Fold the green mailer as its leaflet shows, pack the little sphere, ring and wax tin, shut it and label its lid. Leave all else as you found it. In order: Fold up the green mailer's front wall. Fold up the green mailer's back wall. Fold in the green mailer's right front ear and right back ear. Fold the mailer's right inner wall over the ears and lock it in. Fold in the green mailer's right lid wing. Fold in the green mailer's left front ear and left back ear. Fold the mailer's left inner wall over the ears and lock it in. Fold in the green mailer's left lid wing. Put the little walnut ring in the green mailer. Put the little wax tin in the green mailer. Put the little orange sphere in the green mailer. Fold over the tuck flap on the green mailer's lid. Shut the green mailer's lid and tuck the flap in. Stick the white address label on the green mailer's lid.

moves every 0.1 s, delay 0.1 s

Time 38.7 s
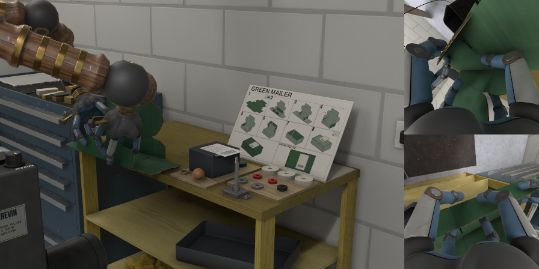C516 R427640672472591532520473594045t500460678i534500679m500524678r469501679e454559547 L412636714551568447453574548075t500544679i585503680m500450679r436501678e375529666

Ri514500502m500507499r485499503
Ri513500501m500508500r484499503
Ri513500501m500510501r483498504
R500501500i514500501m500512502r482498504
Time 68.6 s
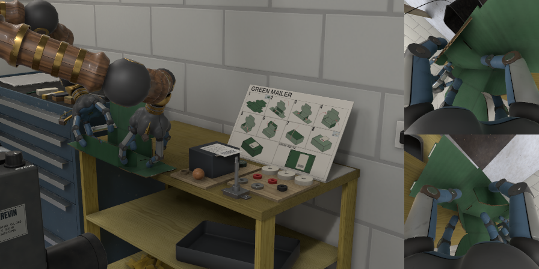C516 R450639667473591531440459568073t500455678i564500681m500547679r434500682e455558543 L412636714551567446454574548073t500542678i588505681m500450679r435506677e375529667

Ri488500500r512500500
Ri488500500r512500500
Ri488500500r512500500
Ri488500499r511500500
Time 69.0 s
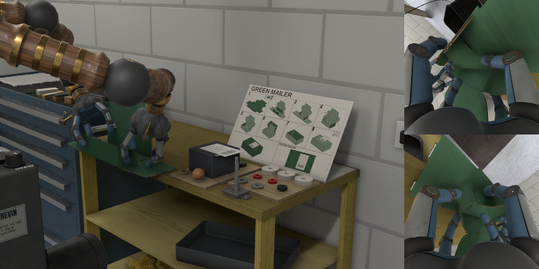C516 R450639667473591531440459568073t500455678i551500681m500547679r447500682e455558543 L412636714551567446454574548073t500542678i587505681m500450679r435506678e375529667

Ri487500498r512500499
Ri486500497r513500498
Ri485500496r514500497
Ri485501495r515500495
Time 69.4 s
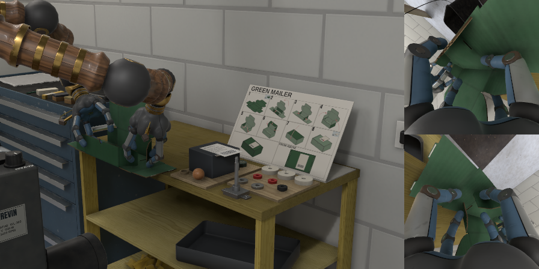C516 R450639667473591531440459568073t500455678i538500680m500547679r459500682e455558543 L412636714551567446454574549073t500542678i587505681m500450679r435506678e375529667

Ri485501494r516500494
hold
hold
hold
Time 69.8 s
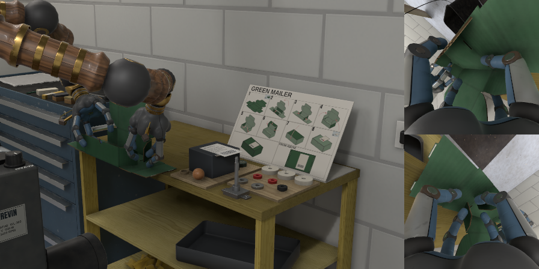C516 R450639667473591531440459568073t500455678i522499675m500547679r475499677e455558543 L412636714551567446454574549073t500542678i587505681m500450679r435506678e375529667

hold
R497501501503500499500t500499500i505501504m500496500r498501502e500500496
R496499501506499498500i505501505m500491501e500502491
R495498501506499499500m500488500e500502491
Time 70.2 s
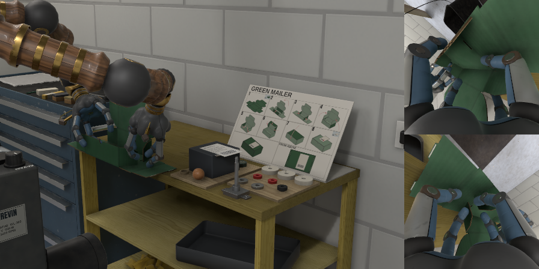C516 R450639667473591532440458568073t500455678i521499675m500547679r477499677e456558542 L412636714551567446454574548073t500542678i587505681m500450679r435506678e375529667

R494497503505500500500m500488500r500501501e499503495
R493496505t500500501m500487499
R492495507502499501500t500502500i498501500m500497500
R490494509t500508498i492501496m500496497r507501497
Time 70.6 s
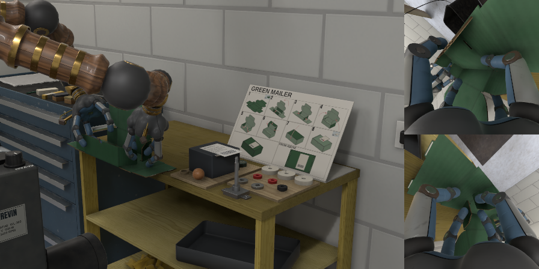C516 R449637668475589538439455565064t500450680i526499679m500533679r475499679e455558539 L412636714551567447453574549074t500543678i587506681m500450679r435506678e375529667

R488494510m500498497
R486494513500500499500
R484495516499500499500
R482496517498500498500r501501499
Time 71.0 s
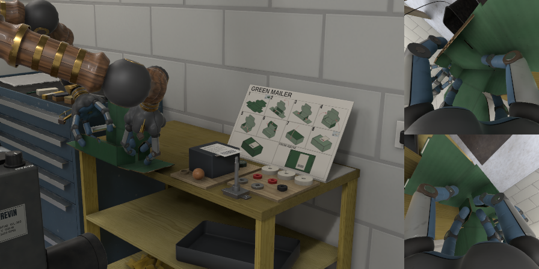C516 R446635670475590537438456565064t500445681i519499676m500529676r480499677e456557541 L411636715551568447453573549075t500544678i588506681m500450679r435507678e375529667

R483498518497500497500 Lt500500501i500498499r504488502
R483499518497500497500e500490527 Li501498499r507488503
R483500518498500497500t500516496e499491526 Lt500500502i501497499r507488503
R485501516498500497500e498493525 Lt500505503r510489501
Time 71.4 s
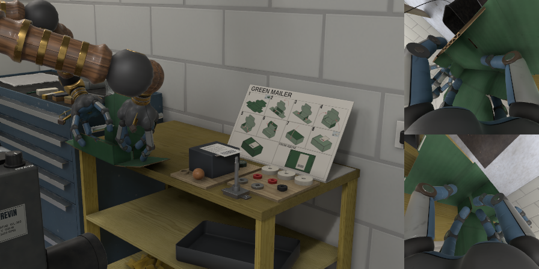C516 R442634675481593531436465569068t500441681i518499675m500528676r481499675e456553551 L411636716552567447453574548072t500541678i590506680m500450679r433500680e374529667

R486502515499500498500e497496522 Lt500509503i496497500r514491499
R489503512501499500500 Lt500513503i494498501
hold
hold
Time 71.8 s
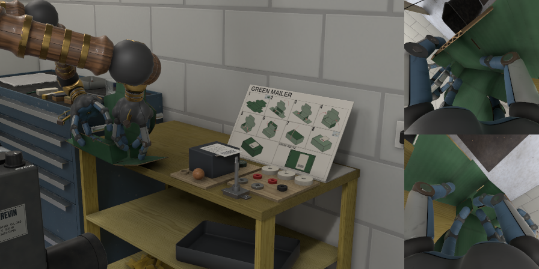C516 R439634678487596525435473571073t500435681i518500675m500528676r482499675e456549558 L411636716554566448453575547071t500540678i590505679m500450679r433496681e374529668

Lt500507501i497501502
Lt500510501i495501502
R495501504504499503500 Lt500513501i494501503
R497500501505500503500 Lt500515503i492500503r511495499
R499500499505500504500 Lt500517504i490499502
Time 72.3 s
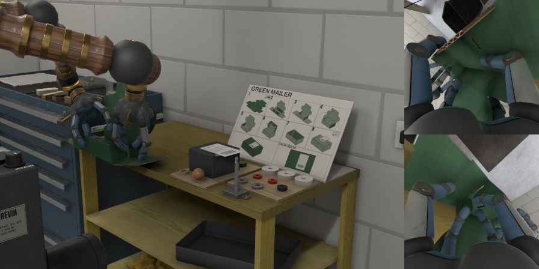C516 R440634678486596525436472571073t500436681i517500675m500528676r482499675e456549558 L411636716554566448453575546072t500542677i590506680m500450679r433496681e374529668

R500500497505500504500 Lt500519506i489497500
R501500496505500503500
R502500496505499503500
R503501496505499503500 Lt500503502i502497498r510496499
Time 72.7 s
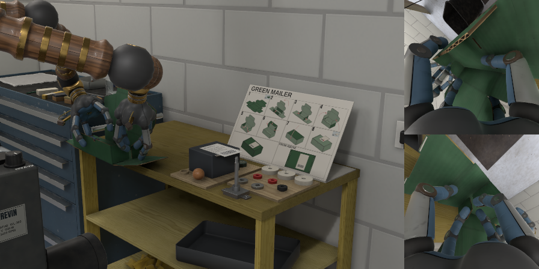C516 R441634676484594529437468571065t500444680i518500675m500528676r482499675e457551552 L411636715554566447453576546074t500543677i587507681m500450679r433496681e374529668

R504501495505499503500 Lt500503503i504497498
R506502493504499503500t500504499i504500500m500499500r497501500 Lt500505503i506497497
R506502492t500503499i502500499m500497499r498501499 Lt500509503
R503502495501500501500t500504499i501500499m500496498r499501499 Lt500514503i497500500r509498499
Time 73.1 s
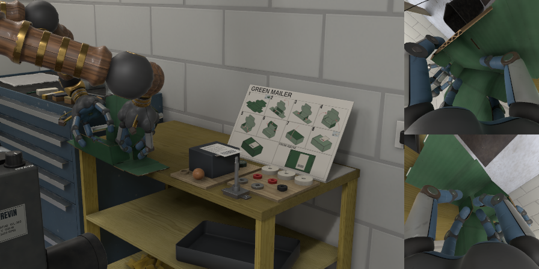C516 R443635673480592534438461568051t500458677i518500675m500528676r482499675e456555546 L412637714552566447453575547070t500539678i593504679m500450679r433494681e375529667

Ri498500499m500495498r501500499 Lt500518503i491502503
Rt500503499i497500499m500496498r503500499
Rt500503499i497501498m500496498 L499501500500500500500
Rt500503499i497501498m500496498r504501498 Lt500504501i494500501
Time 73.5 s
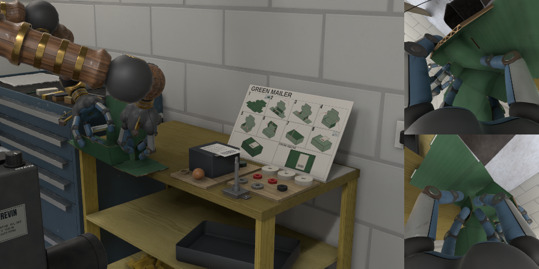C516 R445635672479591535439460568042t500462676i518499674m500524674r482499674e456556544 L412636714552566446454575547072t500541678i593506679m500450679r434494681e375529667

Rt500503499i497501498m500496499r504501498 Lt500505502i491498502r508497499
Rt500503499i496500498m500496498r504501497 Lt500506503i488496502r509497499
Rt500503499i496500498m500496499r504501498 Lt500509504i484495502r509497499
Rt500504499i496500498m500495498r504501498 Lt500512504i483495502r509497499
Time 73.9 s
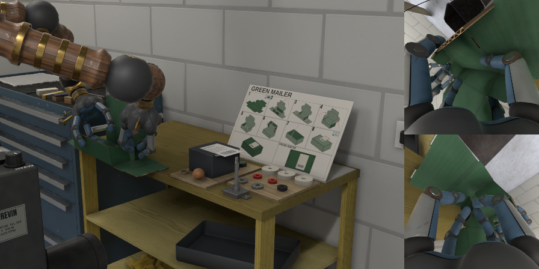C516 R445635672479591535439460568034t500466675i514500672m500519672r486499672e456556544 L412636714552566446453575547072t500541678i591506680m500450679r435493681e375529667

Rt500504499i497500498m500495498r504501498 Lt500515504i484496501
Rt500504499i489501497m500494497r511501496
Rt500504499i488501497m500493497r512501496
R499500499500500500500t500504499i489500497m500492497r512502496 L499502500
